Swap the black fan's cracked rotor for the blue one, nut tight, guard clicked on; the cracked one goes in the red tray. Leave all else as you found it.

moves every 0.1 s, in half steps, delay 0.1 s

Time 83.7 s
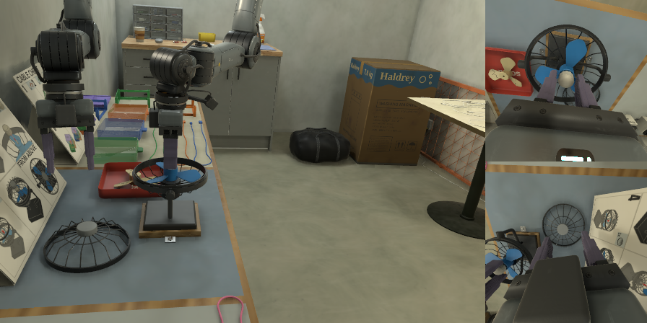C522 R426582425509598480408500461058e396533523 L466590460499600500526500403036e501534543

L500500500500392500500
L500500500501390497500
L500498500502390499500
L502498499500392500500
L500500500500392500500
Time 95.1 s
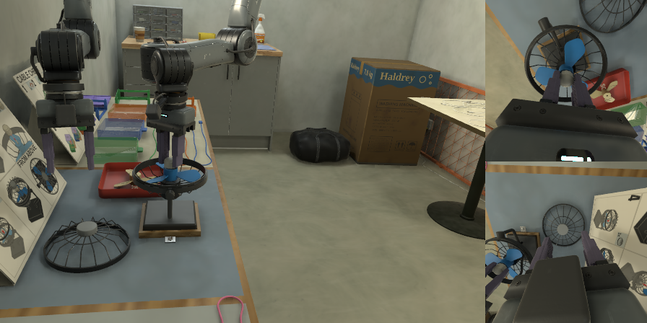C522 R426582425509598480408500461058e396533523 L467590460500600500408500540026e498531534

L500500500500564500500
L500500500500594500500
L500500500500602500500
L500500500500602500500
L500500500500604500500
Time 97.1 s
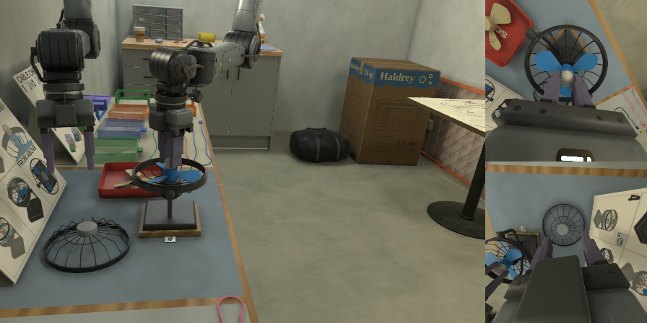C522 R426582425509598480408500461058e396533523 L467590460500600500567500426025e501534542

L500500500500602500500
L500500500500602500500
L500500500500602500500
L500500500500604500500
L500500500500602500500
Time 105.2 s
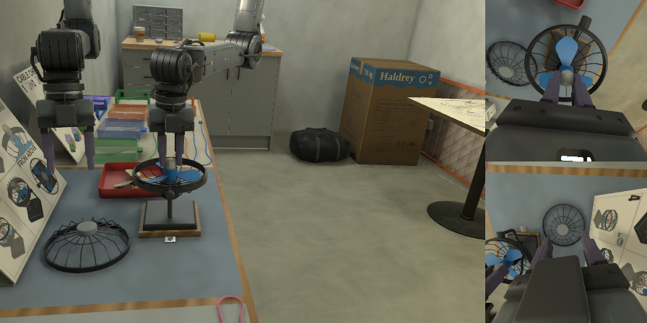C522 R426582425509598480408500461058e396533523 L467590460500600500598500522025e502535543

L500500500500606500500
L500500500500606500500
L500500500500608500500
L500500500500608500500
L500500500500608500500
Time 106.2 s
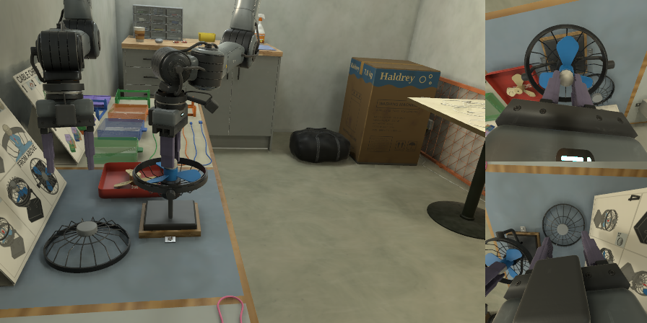C522 R426582425509598480408500461058e396533523 L466590460500600500473500404025e499533538

L500500500500608500500e496494478
L500500500500608500500e497496488
L499500498500608500500e500498496
L499500498500600500500e501500502
L500500500500588500500e501500502
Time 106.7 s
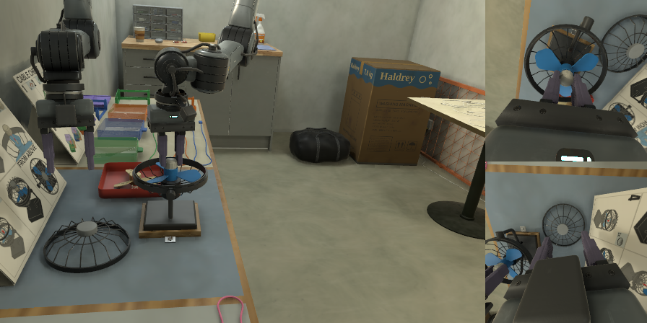C522 R426582425509598480408500461058e396533523 L467590460500600500404500473025e498531534

L500500500500576500500e502502499
L500500500500564500500
L500500500500552500500e501500497
L499500498500544500500
L500500500500534500500e501502502
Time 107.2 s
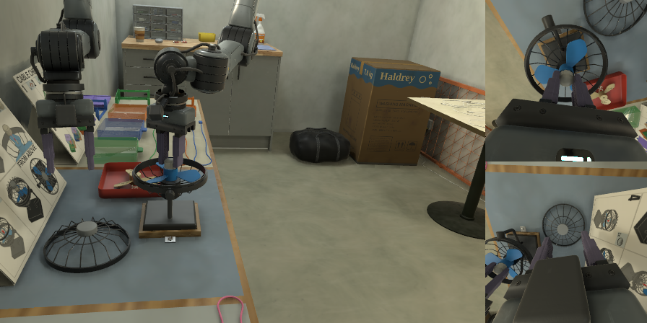C522 R426582425509598480408500461058e396533523 L467590460500600500407500537027e498531534

L500500500500526500500
L500500500500518500500
L500500500
hold
hold
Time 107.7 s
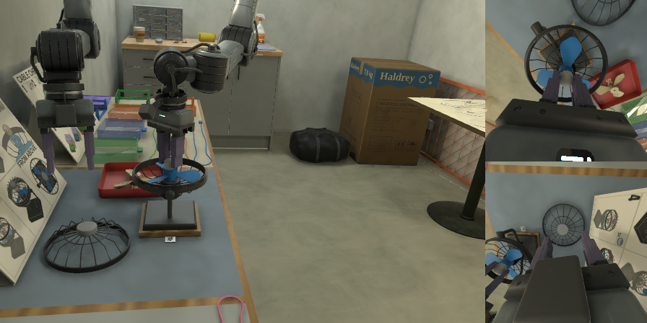C522 R426582425509598480408500461058e396533523 L467590460500600500416500554027e498531533

L500500500500502500516
hold
hold
hold
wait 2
R501504502 L500494500496496502500
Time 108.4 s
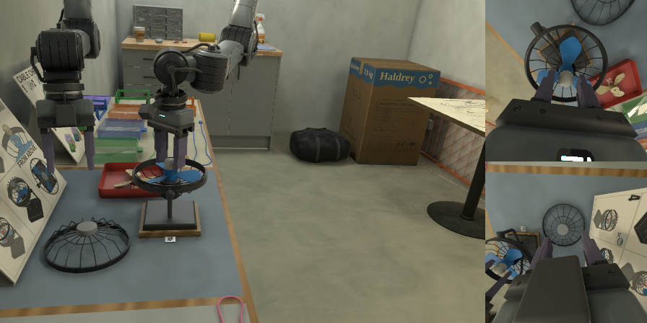C522 R426582425509598480408500461058e396533523 L467590460500600500416500555043e498531533

R504514503 L500484500489486505500
R506530508 L499478503486476507500
R510546511 L501472502484472508500
R511562513 L503474510484472508500
R511574513 L508484527489476505500
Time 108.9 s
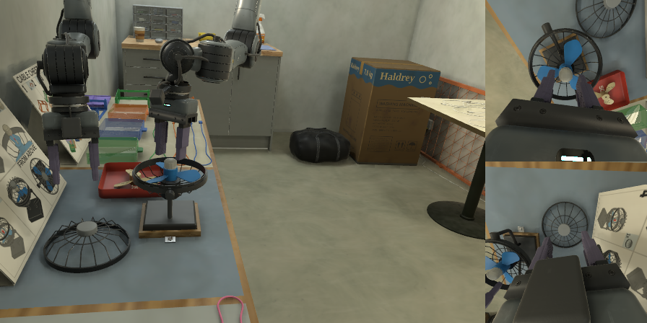C522 R427590427509598480408500461058e395533524 L467585460496599488408500539043e501533540

R511576513 L515494550493474503500
R506564508 L521498572495470503500
R504548505 L527500589496466500500
R504530503 L530502594496464500500
R502518499 L531502596494464501500
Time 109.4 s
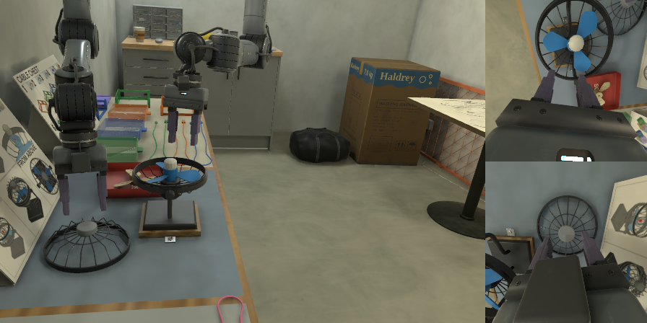C522 R429607429509598480408500461058e395533523 L472583478498598481401500511043e510537559

R502510499 L531502596494464501500
L531502596496464500500
L529502597496464500500
L528500591495466498500
R500500500 L529500584495468498500
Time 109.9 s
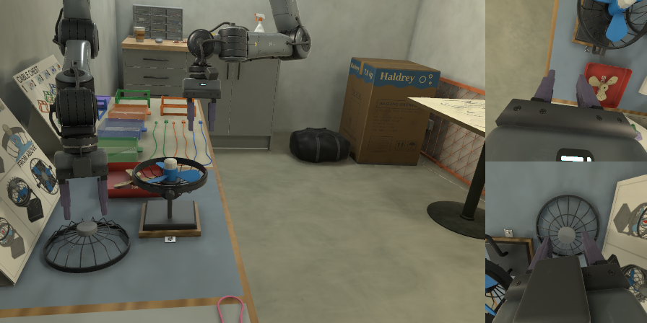C522 R429609429509598480408500461058e395533523 L480583505506597475403500477043e540530572

L521502567497474499500
L515504546500482500500
L506502526500490500500
hold
hold
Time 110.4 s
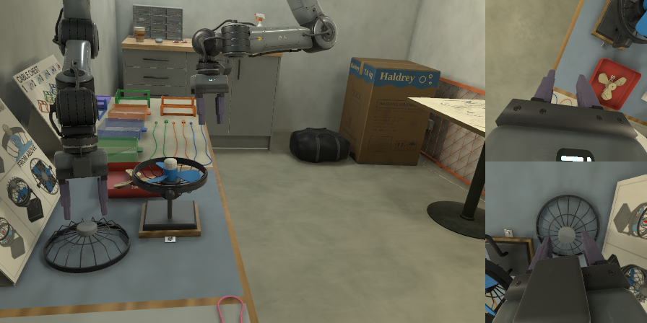C522 R429609429509598480408500461058e395533523 L484583519511596475408500460043e557522566

hold
hold
R500512500
R500524500
R499528498
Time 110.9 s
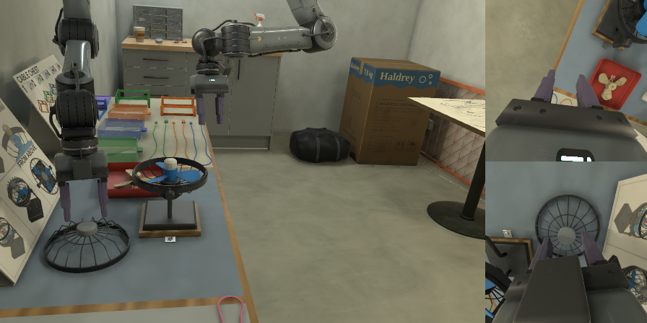C522 R429611429509598480408500461058e395533523 L484583519511596475408500460043e557522567

R499526498
R499520498
R500510500
hold
R500502500
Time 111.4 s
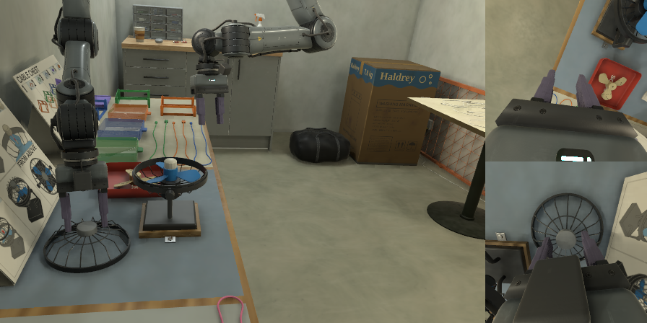C522 R429616429509598480408500461058e396532520 L484583519511596475408500460043e557522567

hold
R500500500
R500498500500500500460
R500500500500500500460
R500500500500500500460
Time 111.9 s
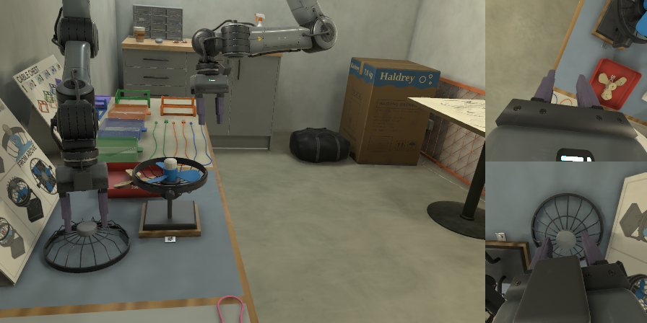C522 R429616429509598480408500461058e396532520 L484583519511596475408500460043e557522567

R500500500
R500500500500500500460
R500500500500500500490
R500498500500500500490
R500488500500500500490
R500474500
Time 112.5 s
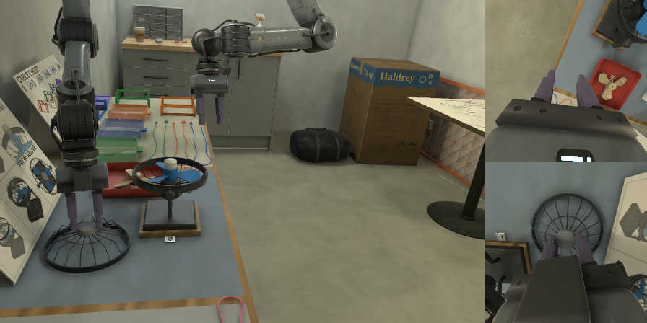C522 R429616429509598480408500461037e396532521 L484583519511596475408500460043e557522567

R500450500
R500428500
R500410500
R500402500
R503398501
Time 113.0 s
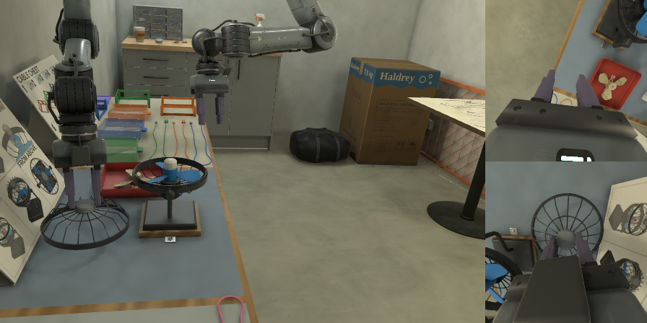C522 R429600429509598480408500461037e395534525 L484583519511596475408500460043e557522567

R509398505
R525410519500496500500
R546426536500490500500
R565454553501484502500 L501500502
R576478561501478502500
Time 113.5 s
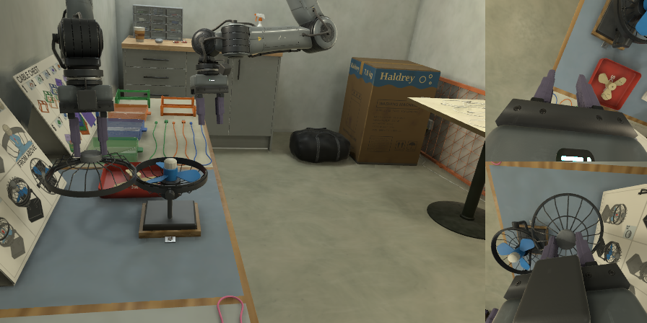C522 R434575433509597479409500458037e396534528 L484583519511596475408500460043e557522567

R580494566502476499500
R581498568501476497500
R581500568500476500500
R579504564500476500500
R565518553502482499500
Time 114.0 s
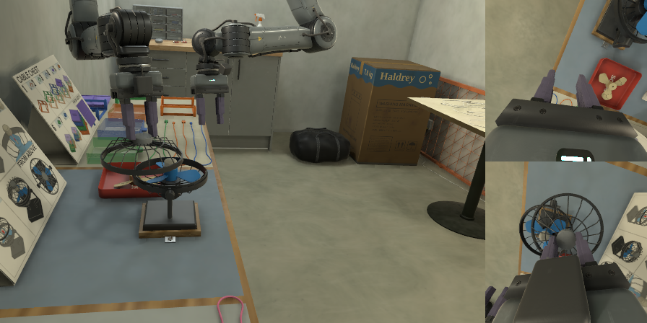C522 R456572451513598482420499440037e397535534 L484583519511596475408500460043e557522567

R548534539502488499500
R526538521
R508530507
R500518500
R498510501
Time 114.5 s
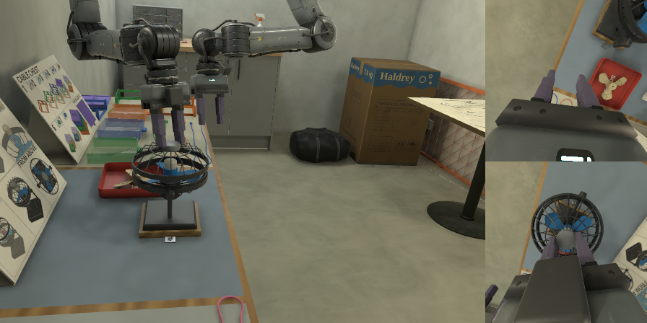C522 R467579460515598484427500432037e398535535 L484583519511596475408500460043e557522567

R500504500
hold
R499500498
hold
hold
hold
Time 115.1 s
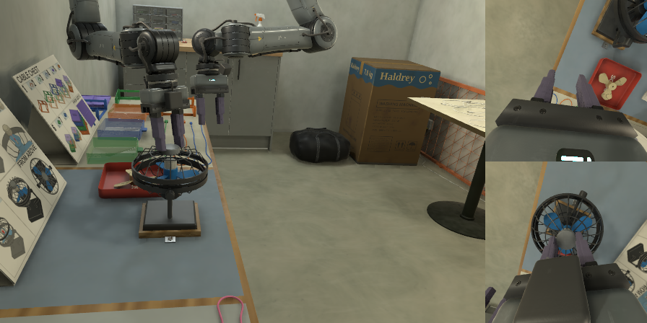C522 R467581460515598484427500432037e397535535 L484583519511596475408500460043e557522567

R500504500
R500508500
R500510500
R500512500
R500514500
R500514500
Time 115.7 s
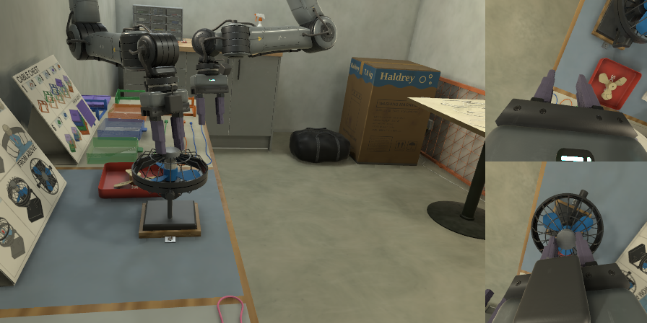C522 R467583460515598484427500432037e397535535 L484583519511596475408500460043e557522567

R501518502
R499524503
R499526503
R500528500
hold
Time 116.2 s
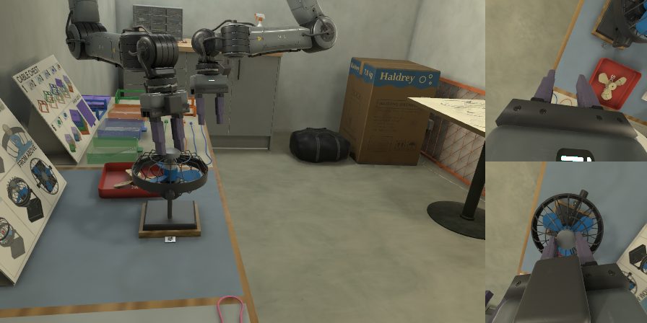C522 R467583460515597484427500432037e397535535 L484583519511596475408500460043e557522566

hold
R500522500
R500514500
R500508500
R500502500
R500498500
hold
L500500500
hold
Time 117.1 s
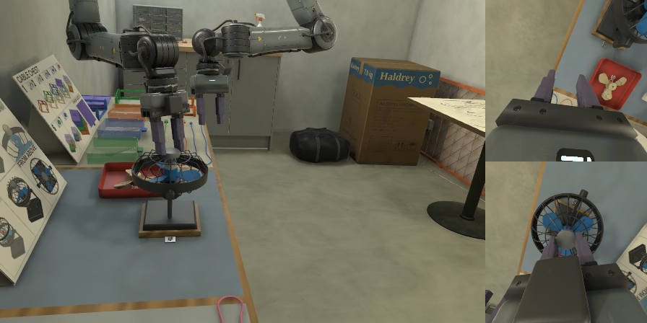C522 R467583460515598484427500432037e397536535 L484583519511596475408500460043e557522567

hold
hold
R500498500500498500521
hold
hold
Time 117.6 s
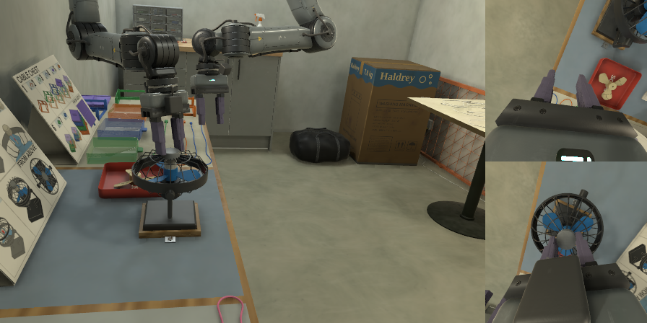C522 R467583460515598484427500432037e397535535 L484583519511596475408500460043e557522567

hold
hold
hold
R500500500
R500490500
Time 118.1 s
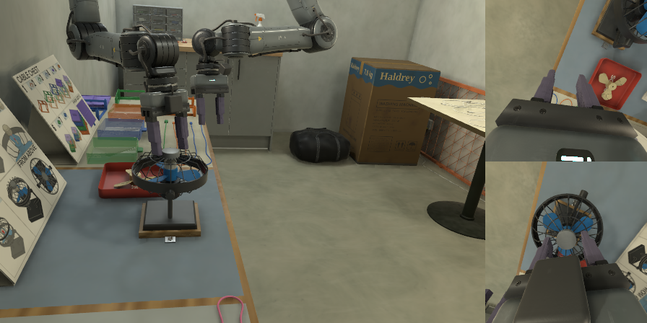C522 R467582460515598484427500432058e397535535 L484583519511596475408500460043e557522567

R498478501
R495460503
R485448505500504500500
R457458516500514500500
R426478527500524500500
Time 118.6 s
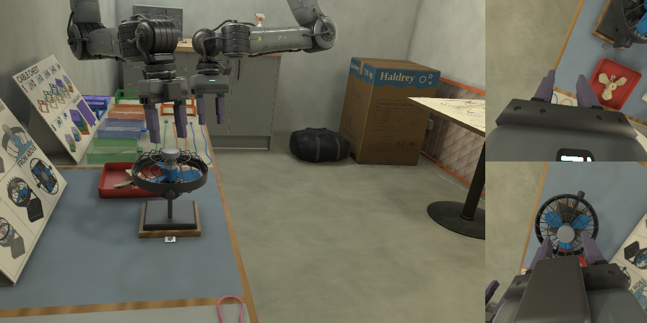C522 R465574461515598484426500432058e397536536 L485583519511596475408500460043e557522567

R410494534500530500500
R411498532500530500500
R422498526500528500500
R434498525500524500500
R453500518501516502500
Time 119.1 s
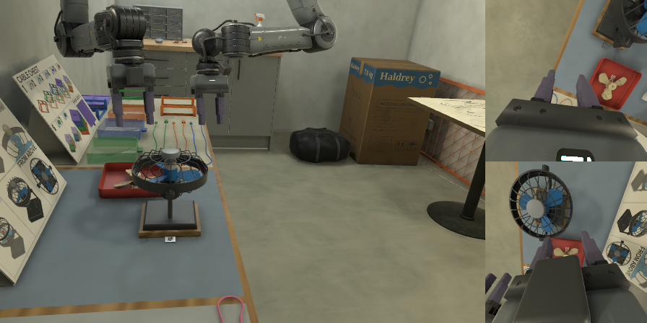C522 R443571468511597480412500453058e382536548 L484583519511596475408500460043e557522567

R469500510501510502500
R487500504
hold
R500500500500500500500
hold
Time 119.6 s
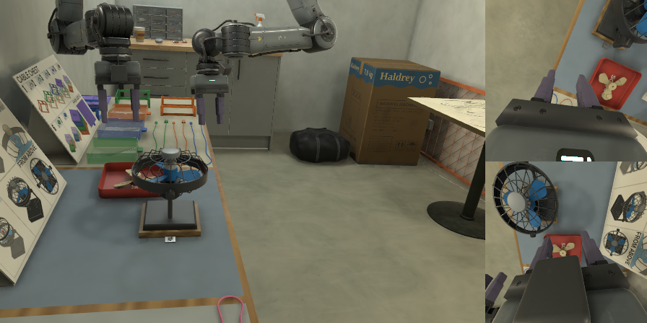C522 R436571471509598480408500461058e377536552 L484583519511596475408500460043e557522567

hold
hold
hold
hold
hold
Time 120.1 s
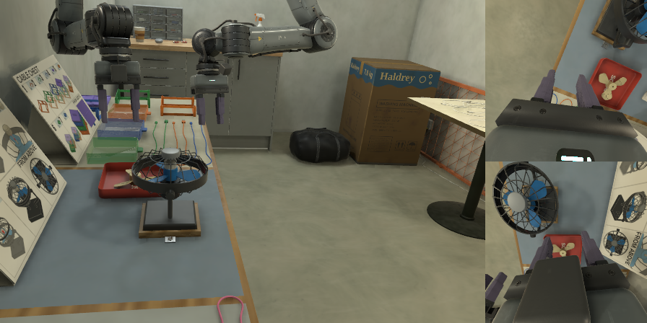C522 R436571471509598480408500461058e377536552 L484583519511596475408500460043e557522567

hold
